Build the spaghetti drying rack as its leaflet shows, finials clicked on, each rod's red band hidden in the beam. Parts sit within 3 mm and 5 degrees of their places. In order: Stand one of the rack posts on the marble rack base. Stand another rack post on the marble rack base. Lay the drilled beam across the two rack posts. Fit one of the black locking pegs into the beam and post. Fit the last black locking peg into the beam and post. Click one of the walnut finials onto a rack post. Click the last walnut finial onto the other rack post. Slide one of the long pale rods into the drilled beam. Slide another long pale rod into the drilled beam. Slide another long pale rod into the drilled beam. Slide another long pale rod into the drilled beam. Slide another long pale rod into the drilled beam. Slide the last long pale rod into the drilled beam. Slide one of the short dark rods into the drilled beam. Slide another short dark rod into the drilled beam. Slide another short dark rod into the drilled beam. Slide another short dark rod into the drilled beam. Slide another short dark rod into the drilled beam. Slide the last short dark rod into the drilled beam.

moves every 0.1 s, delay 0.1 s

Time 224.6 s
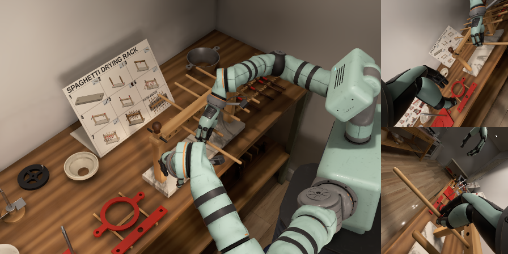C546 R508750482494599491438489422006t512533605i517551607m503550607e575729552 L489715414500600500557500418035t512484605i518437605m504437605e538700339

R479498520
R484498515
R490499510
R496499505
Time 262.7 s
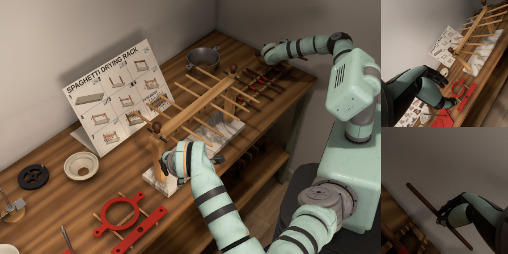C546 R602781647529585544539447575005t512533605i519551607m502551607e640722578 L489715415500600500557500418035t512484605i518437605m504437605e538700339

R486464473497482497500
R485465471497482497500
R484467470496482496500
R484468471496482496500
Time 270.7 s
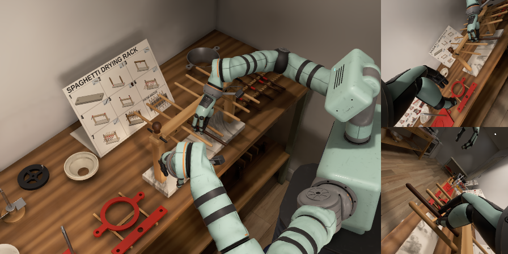C546 R508750492494599491437489423008t512531605i520552607m502551607e580729557 L489715414500600500557500418035t512484605i518437605m504437605e538700339

Rt500499500i500502500m500502500
Rt500498500i500503500m500503500
Rt500494499i499505499m500505499
Rt500493500i499504499m501503499
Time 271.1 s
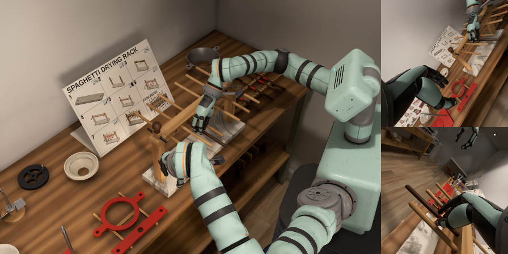C546 R508750492494599491437489423013t512529605i519555607m502555607e580729557 L489715414500600500557500418035t512484605i518437605m504437605e538700339

Rt500495500i499501499m501500499
Ri499499499m501499499
R503498499i499498499m501499499
R508499494
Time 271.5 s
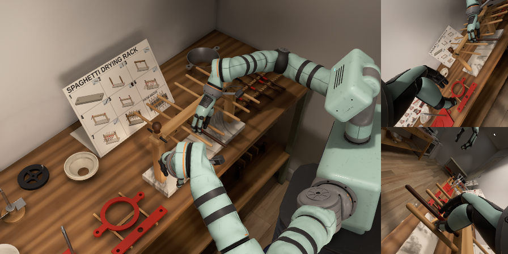C546 R509749491494599491437489423018t512524605i518555605m503555606e580729557 L489715414500600500557500418035t512484605i518437605m504437605e538700339

R514499489m500499500
R522499482
R527499477
R527500477500500500500
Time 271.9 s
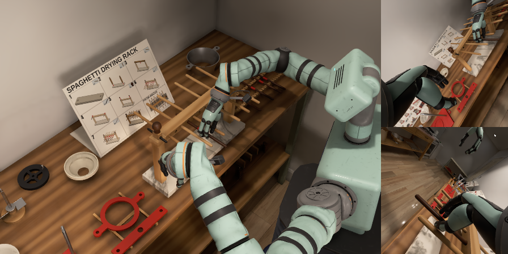C546 R515750485494599491437489423018t512524605i518555605m503554606e581729558 L489715414500600500557500418035t512484605i518437605m504437605e538700339

R524501480e499502499
R517501486
R511502491
R506501496
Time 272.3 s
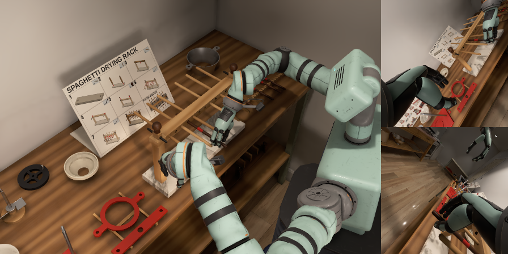C546 R524751477494599491437489423018t512524605i518555605m503554606e581728558 L489715414500600500557500418035t512484605i518437605m504437605e538700339

hold
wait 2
Rt501505499i501497500m500497500
hold
Rt501505500
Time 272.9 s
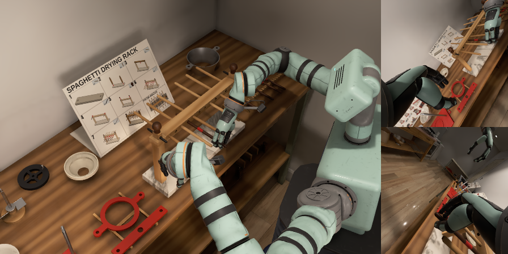C546 R525751477494599491437489423014t512526605i518553605m503553606e581729558 L489715414500600500557500418035t512484605i518437605m504437605e538700339

Rt500504500i500498500m500497500
Rt501505500i499498500
Rt501506499i499498500m500497500
Rt501507498i500498500
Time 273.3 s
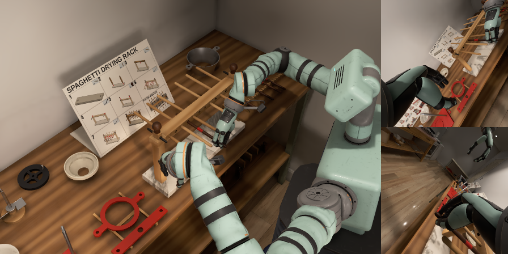C546 R525751477494599491437489423008t513531605i518551605m503551606e581729558 L489715414500600500557500418035t512484605i518437605m504437605e538700339

Rt500508498
Rt500508498m501497500
Rt500508498
Rt499508497
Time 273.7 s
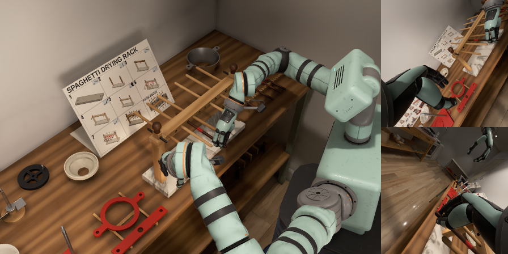C546 R525751477494599491437489423006t513533605i519552606m504551607e581729558 L489715414500600500557500418035t512484605i518437605m504437605e538700339

Rt499509497
R502498500
R502496501499499499500
R501494503498499498500
